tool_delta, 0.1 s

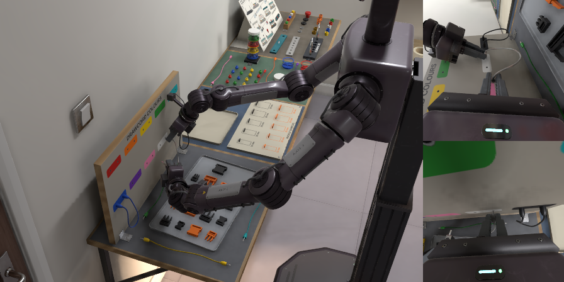R -155 1131 1435, -52 85 11, 35 9 93, 10. L -153 1151 1303, -26 14 95, -11 98 -17, 10. Base. Camera 1276, 0 63 78, 100 0 0

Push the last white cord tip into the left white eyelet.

R506500502500500500490 L500500500500500500490 B500500500
